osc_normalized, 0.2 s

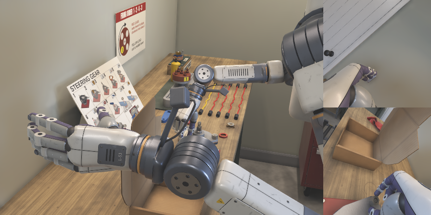R 504 -183 109, 0 -1 -100, 18 98 -1, 14, tips 14 27 124, 16 67 125, 6 44 72, -10 40 65, -22 39 58. L 399 466 458, 91 -40 3, -40 -91 -9, 96, tips 15 12 123, 21 -106 124, 4 -106 125, -13 -107 122, -28 -104 102. Base. Camera -20 886 725, 46 -79 -39, -86 -51 2

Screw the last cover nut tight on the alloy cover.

[0.001, 0.000, 0.000, -0.004, 0.006, 0.621, 0.71, 0.000, 0.000, 0.000, 0.000, 0.000, 0.000, 0.000, -0.001, 0.009, 0.000, 0.000, 0.000, 0.005, 0.000, 0.010, 0.000, 0.000, 0.000, 0.000, 0.000, 0.000, -1.00, 0.000, 0.000, 0.000, 0.000, 0.000, 0.000, 0.000, 0.000, 0.000, 0.000, 0.000, 0.000, 0.000, 0.000, 0.000, 0.000, 0.000, 0.000]
